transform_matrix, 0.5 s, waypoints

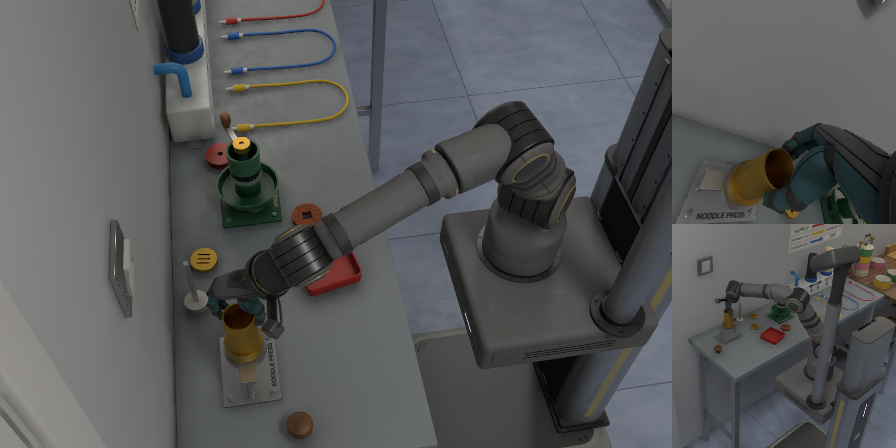R 554 154 155, -1 1 -100, 85 -52 -1, 41, tips 7 11 104, 18 66 106, 3 64 105. Base. Camera 495 753 1118, -9 -61 -79, -99 16 -1
matrix: 0.520 0.854 -0.012 0.554 0.854 -0.520 0.009 0.154 0.002 -0.015 -1.000 0.155; gripper: 0.041; thumb: 0.007 0.011 0.104; index: 0.018 0.066 0.106; middle: 0.003 0.064 0.105
base: 0.000 0.000 0.000

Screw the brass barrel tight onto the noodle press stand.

matrix: 0.975 0.221 -0.002 0.555 0.221 -0.975 -0.001 0.155 -0.002 0.001 -1.000 0.156; gripper: 0.044; thumb: 0.007 0.009 0.104; index: 0.018 0.067 0.105; middle: 0.003 0.066 0.105
